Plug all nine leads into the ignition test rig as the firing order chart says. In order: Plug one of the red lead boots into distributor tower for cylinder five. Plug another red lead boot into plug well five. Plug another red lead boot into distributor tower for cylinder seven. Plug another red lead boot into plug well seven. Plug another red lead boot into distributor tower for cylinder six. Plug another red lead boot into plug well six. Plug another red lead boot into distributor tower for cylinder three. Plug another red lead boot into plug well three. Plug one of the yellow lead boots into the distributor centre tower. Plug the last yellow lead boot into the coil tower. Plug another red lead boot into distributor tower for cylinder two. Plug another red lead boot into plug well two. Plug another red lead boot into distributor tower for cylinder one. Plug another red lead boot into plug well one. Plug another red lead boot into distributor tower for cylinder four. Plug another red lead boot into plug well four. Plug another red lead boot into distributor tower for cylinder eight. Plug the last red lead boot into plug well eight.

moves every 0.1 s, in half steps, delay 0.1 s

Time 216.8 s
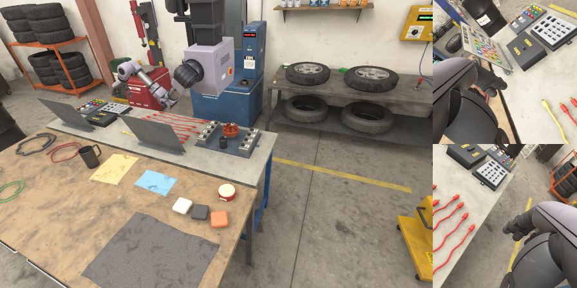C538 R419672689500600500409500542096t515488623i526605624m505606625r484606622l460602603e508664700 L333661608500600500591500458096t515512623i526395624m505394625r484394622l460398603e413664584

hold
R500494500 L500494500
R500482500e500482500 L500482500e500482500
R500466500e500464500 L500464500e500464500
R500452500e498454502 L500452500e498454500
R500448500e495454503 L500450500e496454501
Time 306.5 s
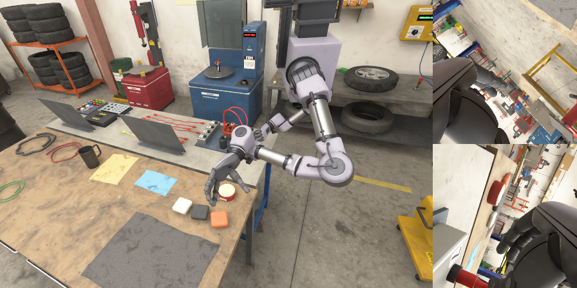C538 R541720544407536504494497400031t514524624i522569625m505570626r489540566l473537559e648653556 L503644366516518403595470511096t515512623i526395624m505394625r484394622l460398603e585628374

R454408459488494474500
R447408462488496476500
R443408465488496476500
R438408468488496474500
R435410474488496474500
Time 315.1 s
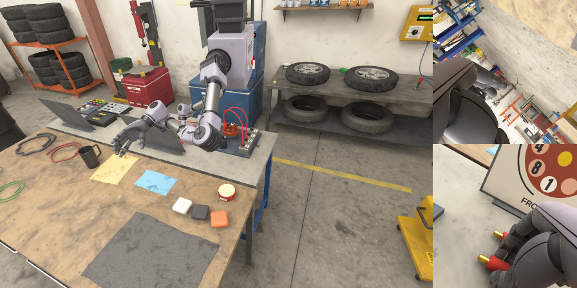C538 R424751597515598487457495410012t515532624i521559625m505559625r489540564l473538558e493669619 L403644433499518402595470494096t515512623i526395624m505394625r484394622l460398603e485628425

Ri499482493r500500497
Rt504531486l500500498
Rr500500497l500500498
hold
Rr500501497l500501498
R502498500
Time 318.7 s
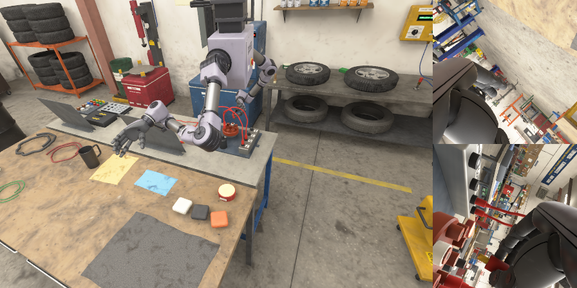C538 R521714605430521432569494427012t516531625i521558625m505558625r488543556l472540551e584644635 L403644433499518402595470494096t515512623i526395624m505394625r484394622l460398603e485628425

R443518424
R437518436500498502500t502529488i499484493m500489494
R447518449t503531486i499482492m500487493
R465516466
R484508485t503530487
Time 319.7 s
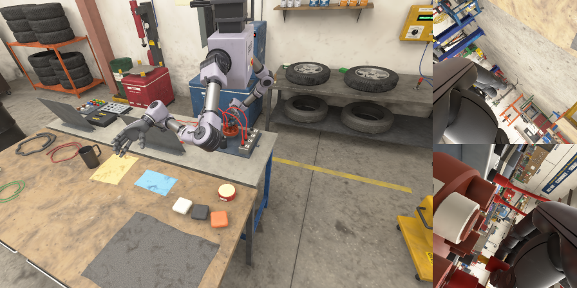C538 R507719587430517430570497429012t515532624i521558625m505559625r488543556l472540551e577655622 L403644433499518402595470494096t515512623i526395624m505394625r484394622l460398603e485628425

hold
hold
R500502498502500500500
R502506498508500499500
R507510497514500498500
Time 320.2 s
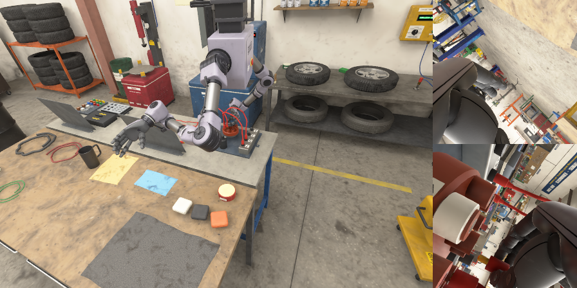C538 R507720587430518431570498429012t515532624i521558625m505558625r488543556l472540551e577655622 L403644433499518402595470494096t515512623i526395624m505394625r484394622l460398603e485628425

R504514499
R502514500
R498516500502500500500
R500516500t503525491i499484493m500490495
Rt503528489i499482492m500488494
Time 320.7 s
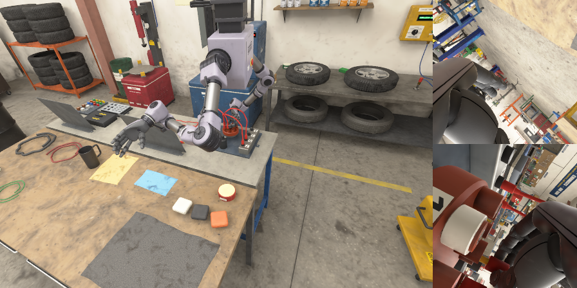C538 R508723587430523432570502429012t515532624i521558625m505558625r488543556l472540551e577655621 L403644433499518402595470494096t515512623i526395624m505394625r484394622l460398603e485628425

R500504500t503522492i499486494m500491496
Rt503526490i499484493m500490495
Rt504529489i499483493m500489495
R500502500t504532487i498481492m500487494
R500506500
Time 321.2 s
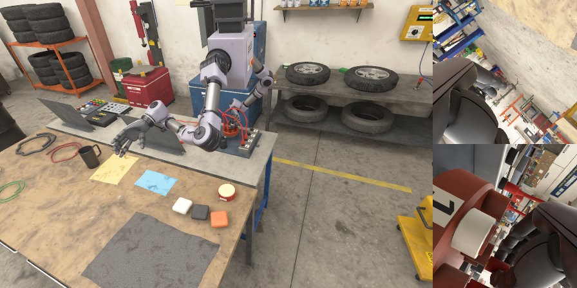C538 R508724587430523432570502429012t515531624i521558625m505558625r488543556l472540551e577656621 L403644433499518402595470494096t515512623i526395624m505394625r484394622l460398603e485628425

R498510502
R497512504t505531487m500487493
R497512504
R497514504
R495516503
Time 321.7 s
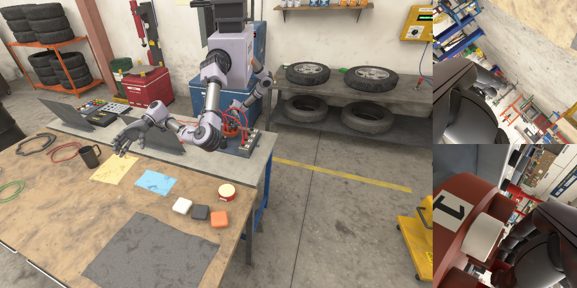C538 R508726587430522432570502429012t514532624i521558625m505558625r488543556l472540551e575657621 L403644433499518402595470494096t515512623i526395624m505394625r484394622l460398603e485628425

R495514503
R495512505
R495510505
Rt505532486i499483493m500486493
R498502502
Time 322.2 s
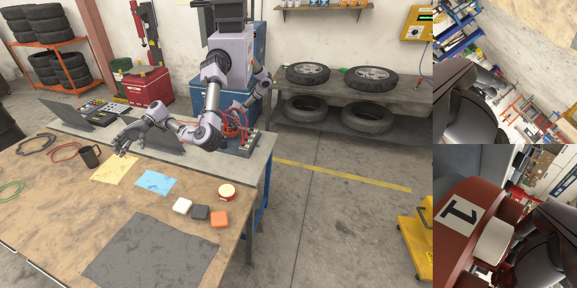C538 R508727587431522431570501429011t514532624i521558626m505559625r488543556l472540551e574657621 L403644432499518402595470494096t515512623i526395624m505394625r484394622l460398603e485628425

R500496498
R500496498
hold
R500498498t502525490i499487495m500490495
Rt502523491i499488495
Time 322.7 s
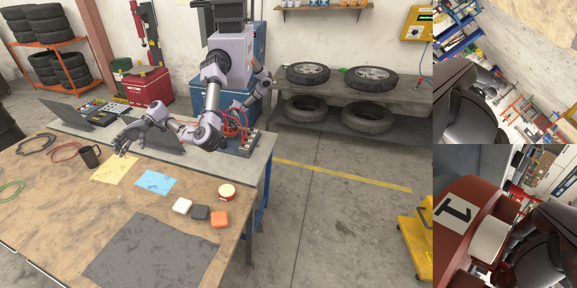C538 R508727587431523432570502429012t515532624i521558626m505559625r488543556l472540551e575657621 L403644433499518402595470494096t515512623i526395624m505394625r484394622l460398603e485628425

Rt501519494i499490497m500492497
Rt500507498i500497499m500497499
Rt500500499i500501500m500501500
Rt500500499
Rt499500500i500501500
Rt499500500i500501500m500501500
Rt500498500i500503500m500503500
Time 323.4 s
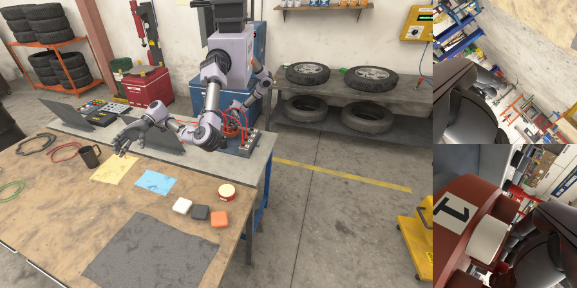C538 R508726587430523432570502429017t515529624i522560626m505560625r488543556l472540551e575657621 L403644433499518402595470494096t515512623i526395624m505394625r484394622l460398603e485628425

Rt500496500i501506500m500505500r500499503l500499502
Rt500497500r500498506l500499504
Rt500498500i500503500r500497506l500499505
R501500504t500499500m500501500r500499506l500499505
R512492516r500500504l500499504
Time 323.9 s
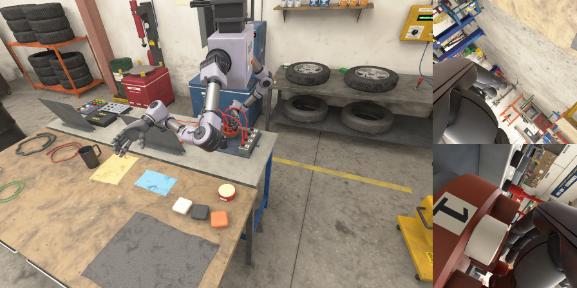C538 R508726587430523432570502429023t515527624i522566626m505565625r489540563l473539556e576656621 L403644433499518402595470494096t515512623i526395624m505394625r484394622l460398603e485628425

R528482531r500500503l500499503
R547478548t500500501
R561478562t500501500
R570480573500498498500
R569482579504494499500
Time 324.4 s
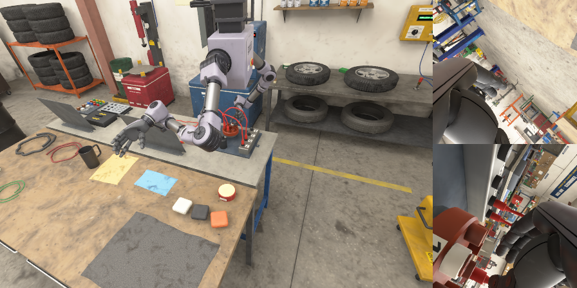C538 R520721600431524432571502429024t515527624i522566626m505565625r489540566l473538559e582647632 L403644433499518402595470494096t515512623i526395624m505394625r484394622l460398603e485628425

R558486586511484496500
R540494585517476495500
R522498578519470493500
R518500569522468491500
R510502564522468491500
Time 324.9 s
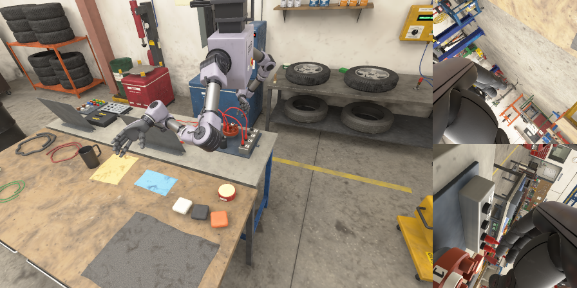C538 R532720621449538423584506447023t515528624i522566626m505565625r489540566l473538559e581637652 L403644433499518402595470494096t515512623i526395624m505394625r484394622l460398603e485628425

R508502564521468493500
R507502562521468493500
R507500562522470491500
R507500560522470491500
R509500562524468491500
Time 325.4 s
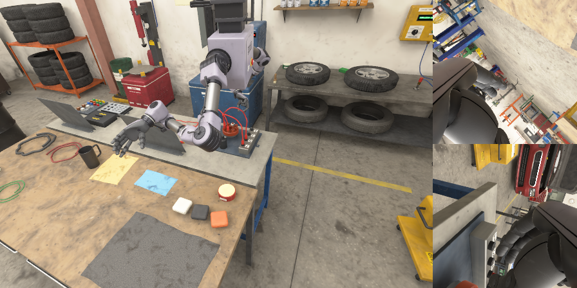C538 R535721637474556421596508474023t515528624i522566626m505565625r489540566l473538559e573632664 L403644433499518402595470494096t515512623i526395624m505394625r484394622l460398603e485628425

R507498560524468491500
R507498558521470493500
R507498558521470493500
R508498554521472493500
R506498541517478493500
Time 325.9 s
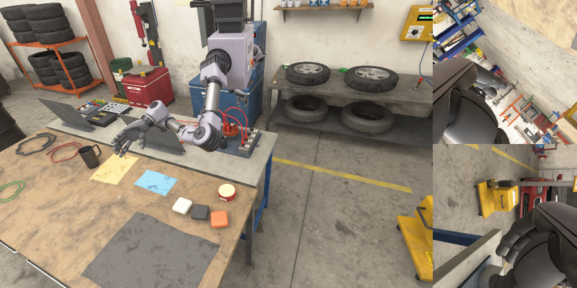C538 R538721652499571430600504502023t515528624i522566626m505565625r489540566l473538559e567629671 L403644433499518402595470494096t515512623i526395624m505394625r484394622l460398603e485628425

R505500531513482494500
R504500517509490497500
hold
hold
hold
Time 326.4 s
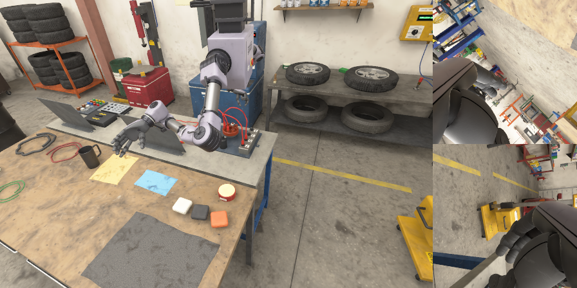C538 R539721657506576435599501510023t515528624i522566626m505565625r489540566l473538559e566628673 L403644433499518402595470494096t515512623i526395624m505394625r484394622l460398603e485628425

hold
R500500500
B500500502
B500501508
B500501518
B501502528
B502502537
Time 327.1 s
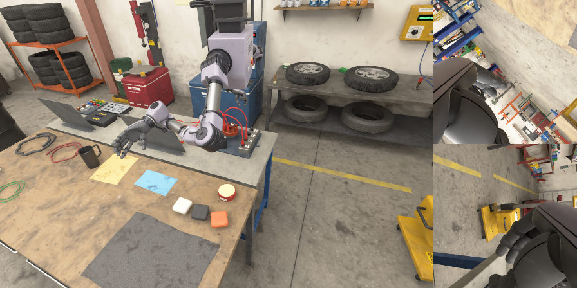C538 R535721657508576435599501513023t515528624i522566626m505565625r489540566l473538559e560628674 L407644428503518402595470497096t515512623i526395624m505394625r484394622l460398603e491628423

B502503546
B502503555
B502504562
B503504568
B503504574
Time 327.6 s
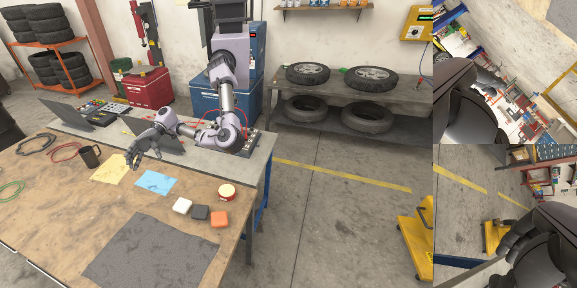C538 R514721657520576438595501532023t515528624i522566626m505565625r489540566l473538559e533628679 L431644408521518404594470515096t515512623i526395624m505394625r484394622l460398603e516628419

B503504577
B503505581
B503505584
B503505584
B503505583
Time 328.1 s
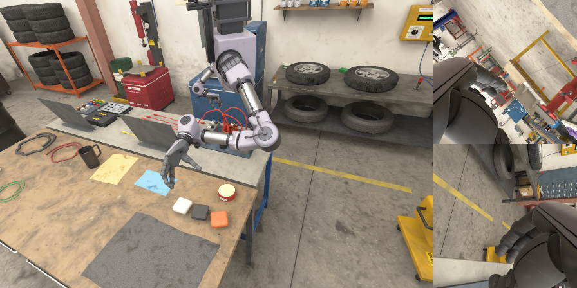C538 R482721649537576446582501558023t515528624i522566626m505565625r489540566l473538559e494628676 L474644387548518414586470541096t515512623i526395624m505394625r484394622l460398603e553628422

B504505584
B504505580
B503505578
B502505572
B502504566
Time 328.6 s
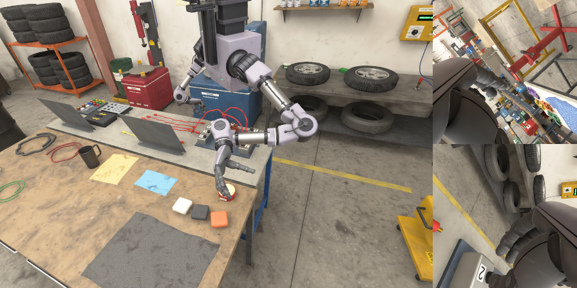C538 R453721632551576460561501579023t515528624i522566626m505565625r489540566l473538559e457628661 L522644379571518432570470565096t515512623i526395624m505394625r484394622l460398603e587628435

B503503560
B503503554
B502503545
B501502536
B501501528
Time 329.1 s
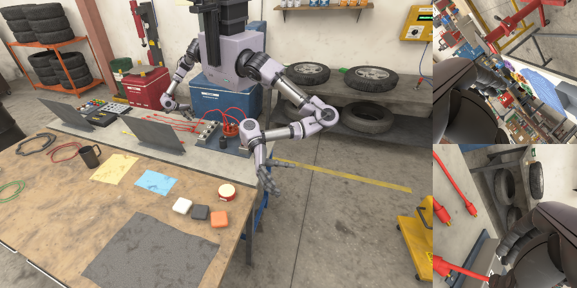C538 R437721617558576470544501590023t515528624i522566626m505565625r489540566l473538559e437628647 L554644382583518447556470577096t515512623i526395624m505394625r484394622l460398603e606628448

B501501518
hold
hold
hold
hold
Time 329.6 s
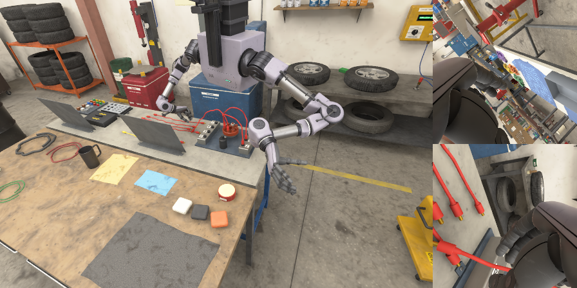C538 R434721613559576473541501591023t515528624i522566626m505565625r489540566l473538559e434628644 L561644383585518451553470579096t515512623i526395624m505394625r484394622l460398603e608628451

hold
R503506505504494503500t500499500i500501500m500502500
R504514511505490505500t500497500i500503500m500504500
R506518513507486507500
R506518515509486509500
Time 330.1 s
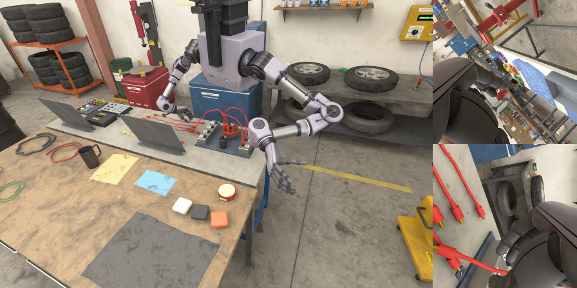C538 R435723614559578477536500593028t515526624i522568626m505568625r489540566l473538559e436630644 L561644383585518451553470580096t515512623i526395624m505394625r484394622l460398603e608628451

R504516513507486507500
R505512509505490505500
R501506504
R502502502
hold
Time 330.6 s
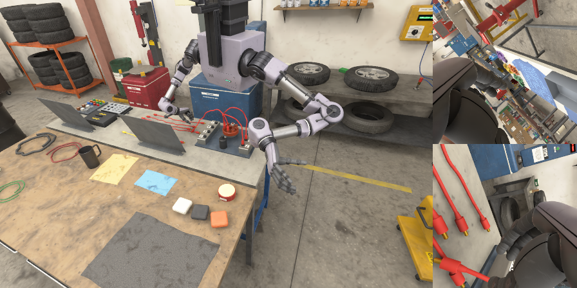C538 R436726617556581486528497596030t515525624i522569626m505569625r489540566l473538559e438632644 L562644383585518451553470580096t515512623i526395624m505394625r484394622l460398603e608628451

hold
R494528501497490491500
R490556500495482483500
R493576495495482481500
R492580497496486485500
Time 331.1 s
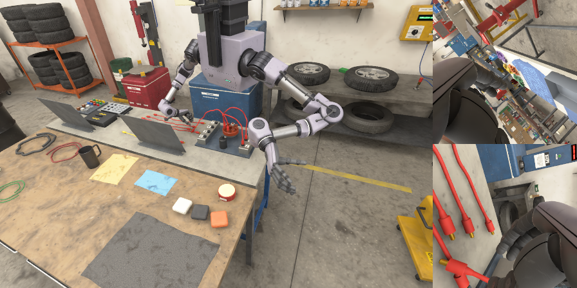C538 R435733618564576489520497598030t515525624i522569626m505569625r489540566l473538559e442644636 L561644383585518451553470580096t515512623i526395624m505394625r484394622l460398603e608628451

R500566498499492492500
R509548497500496498500
R512532498
R508524499
R504512499
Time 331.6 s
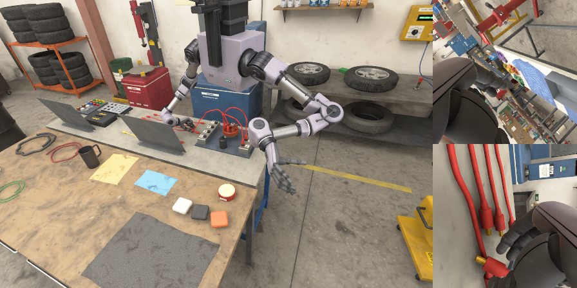C538 R436747617568573491515497599030t515525624i522569626m505569625r489540566l473538559e445654628 L561644383585518451553470580096t515512623i526395624m505394625r484394622l460398603e608628451

hold
hold
hold
hold
Rt500502500i500497500m500499500
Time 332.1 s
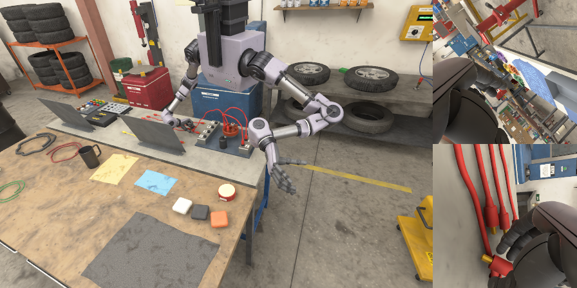C538 R436748617568573491515497599030t515525624i522569626m505569625r489540566l473538559e445654627 L561644383585518451553470580096t515512623i526395624m505394625r484394622l460398603e608628451

Rt500505500i499494500m500495500
Ri499494499
Rt500504500i499493499m500495500
Rt500504500i499495500m500495500
Ri500496500m500495500
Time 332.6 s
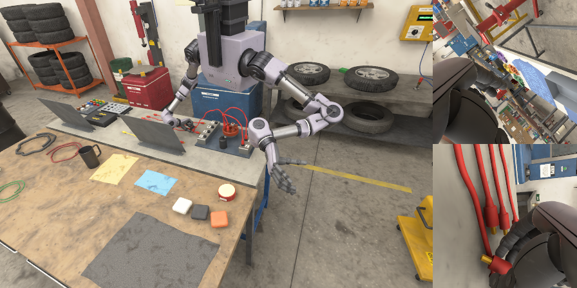C538 R436748617568573491515497599018t515530624i522561625m505564625r489540566l473538559e445654628 L561644383585518451553470580096t515512623i526395624m505394625r484394622l460398603e608628451

Rt500499500i500501500m500495500
Rt501505499i500497499m500498499
Rt502519494i499491497m500493496r500501498l500500498
Rt503530488i499485495m500489494r500500497
Rt503531486i499484494m500486493r500500497l500500497
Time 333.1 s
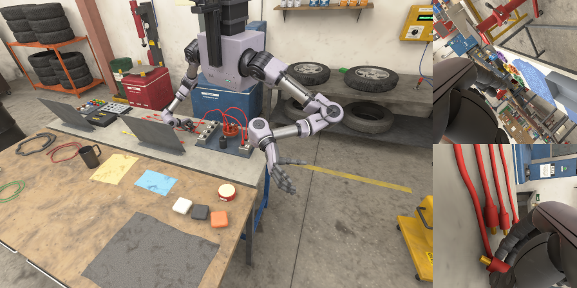C538 R436748617568573491515497599013t515532624i522559625m505560625r489540565l473538558e445654628 L561644383585518451553470580096t515512623i526395624m505394625r484394622l460398603e608628451

Ri499483493r500500497
Rt504529487m500485493r500500497l500500498
Rr500500497l500500498
Rr500501497l500500498
R500498500
